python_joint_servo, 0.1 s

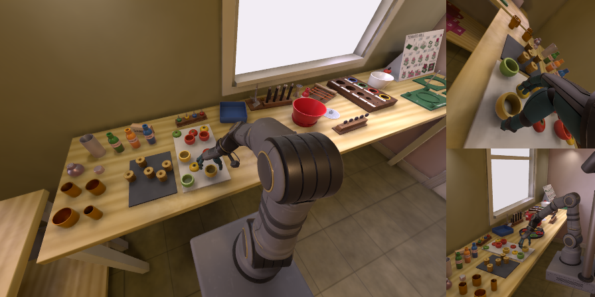R joints 18 1 6 131 50 49 -108, 385 39 58, 0 0 -100, 47 88 0, 66, tips 13 0 105, 20 79 105, 5 78 105. Torso joints 494. Base. Camera 12 130 613, 61 -24 -76, -36 -93 0
arm.servo_j([0.320, 0.015, 0.111, 2.281, 0.869, 0.857, -1.885])
arm.gripper.move(0.066)
arm.move_thumb(0.013, 0.000, 0.105)
arm.move_index(0.020, 0.079, 0.105)
arm.move_middle(0.005, 0.078, 0.105)
torso.move(0.494)
base.move(0.000, 0.000, 0.000)

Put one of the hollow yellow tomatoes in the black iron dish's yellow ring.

arm.servo_j([0.321, 0.059, 0.111, 2.302, 0.908, 0.812, -1.952])
arm.gripper.move(0.065)
arm.move_thumb(0.013, 0.001, 0.105)
arm.move_index(0.020, 0.077, 0.105)
arm.move_middle(0.005, 0.077, 0.105)
